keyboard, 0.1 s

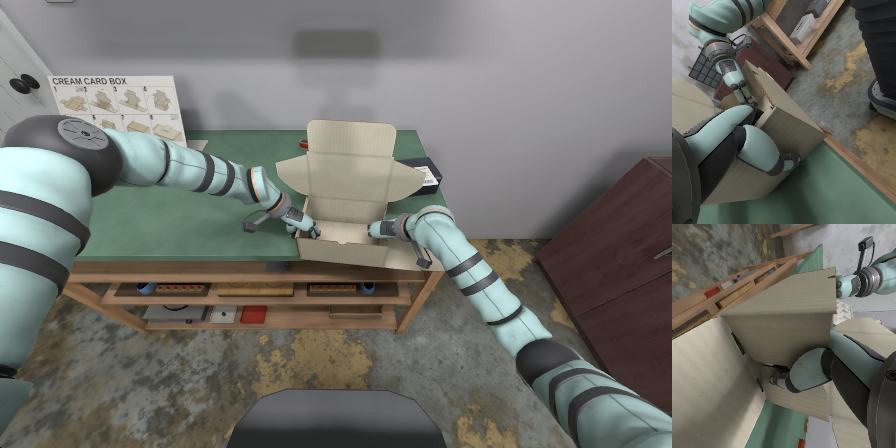R 117 537 421, 8 82 57, -99 0 15, 0, tips 12 30 105, 18 42 104, 4 40 104. L -87 534 398, -1 100 7, -99 -2 13, 18, tips 13 -24 104, 18 -55 105, 4 -55 105. Base. Head 1 44. Camera 1390, 0 76 65, 100 0 0

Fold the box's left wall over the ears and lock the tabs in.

L> a1 l1 x1 index 0 1 0 middle 0 3 0
